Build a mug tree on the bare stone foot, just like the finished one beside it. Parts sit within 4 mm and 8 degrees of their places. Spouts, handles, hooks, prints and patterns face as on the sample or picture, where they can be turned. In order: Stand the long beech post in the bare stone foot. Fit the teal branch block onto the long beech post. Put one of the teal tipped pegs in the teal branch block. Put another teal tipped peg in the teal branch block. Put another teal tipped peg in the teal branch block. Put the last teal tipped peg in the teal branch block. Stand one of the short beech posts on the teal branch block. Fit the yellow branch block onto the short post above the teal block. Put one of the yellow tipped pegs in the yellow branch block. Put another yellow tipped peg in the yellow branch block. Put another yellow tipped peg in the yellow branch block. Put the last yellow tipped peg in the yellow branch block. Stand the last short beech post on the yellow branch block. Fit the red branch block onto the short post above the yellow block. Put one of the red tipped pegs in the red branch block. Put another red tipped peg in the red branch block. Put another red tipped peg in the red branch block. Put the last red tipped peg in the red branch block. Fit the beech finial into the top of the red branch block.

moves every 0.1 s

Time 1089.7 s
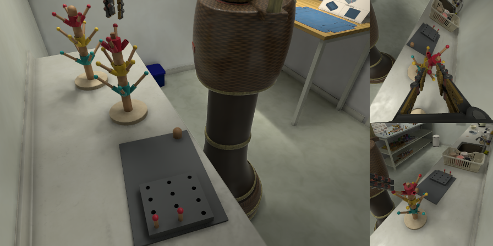C541 R434573491509574434434455440028e486436525

R525486451506494495500
R527496439508492494500
R527502436509491495500
R526508436509491497500
R525512438510491498500
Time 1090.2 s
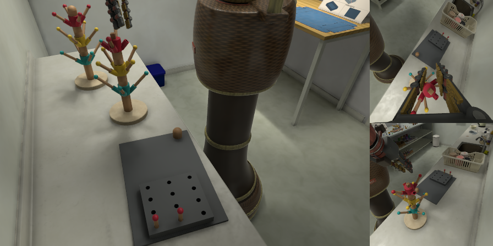C541 R447574459523583449441470425028e492431506

R524516439510491500500
R523519440509491501500
R521522440509490503500
R519525440509490504500
R518527440508491506500
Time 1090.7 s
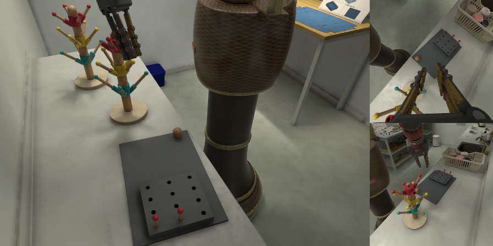C541 R458585427527591470456484412028e492435481

R517529441508491507500
R516530442507491507500
R515531443507491508500
R514533444506491508500
R513534443505491508500
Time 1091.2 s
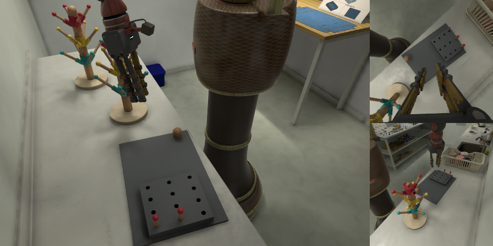C541 R467602396519597487473492404028e495447454

R513536444504491508500
R512536443504492509500
R512537444504492508500
R512538445503493507500
R511539445502493507500
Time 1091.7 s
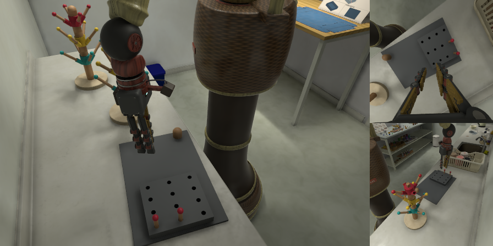C541 R473620369508600497487498401028e501468429

R510539445502493507500
R511538446501494505500
R510537448500495504500
R509533456
R507527466499498501500
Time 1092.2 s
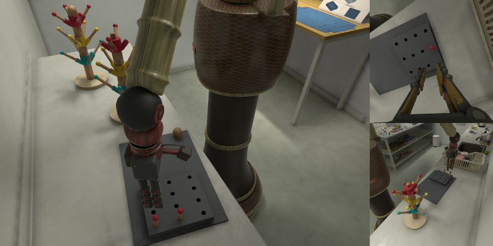C541 R479641340500600501496501400028e508495412

R504518481
R501511492498499500500
R500505499
hold
R501500502
